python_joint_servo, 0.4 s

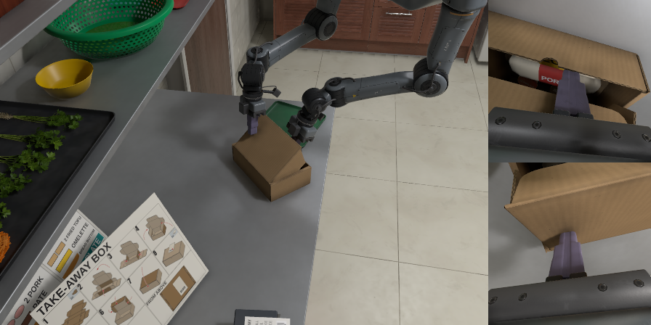R joints 13 1 -12 74 -42 -76 46, 490 -101 150, 11 13 -98, -13 98 12, 0. L joints -5 -4 -39 79 29 -54 20, 387 -3 90, 36 -7 -93, -14 98 -12, 0. Torso joints 739. Base. Camera 995 1079 1155, -27 -69 -67, -91 41 -5
right.servo_j([0.224, 0.013, -0.206, 1.300, -0.734, -1.318, 0.811])
right.gripper.move(0.000)
left.servo_j([-0.090, -0.076, -0.678, 1.375, 0.499, -0.950, 0.351])
left.gripper.move(0.000)
torso.move(0.739)
base.move(0.000, 0.000, 0.000)

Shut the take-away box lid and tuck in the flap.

right.servo_j([0.202, 0.035, -0.235, 1.299, -0.710, -1.281, 0.811])
left.servo_j([-0.101, -0.064, -0.690, 1.384, 0.501, -0.924, 0.348])
